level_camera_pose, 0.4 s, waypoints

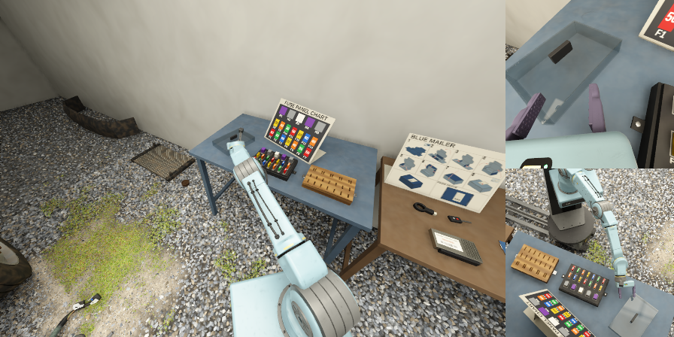R -76 625 913, 3 42 91, 100 -10 1, 72. Base. Head -12 43. Camera 713, 0 68 73, 100 0 0
R481656478503542591600490501072 B500500500 E500500

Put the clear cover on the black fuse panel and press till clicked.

R478658479501540591599490503072 E501500
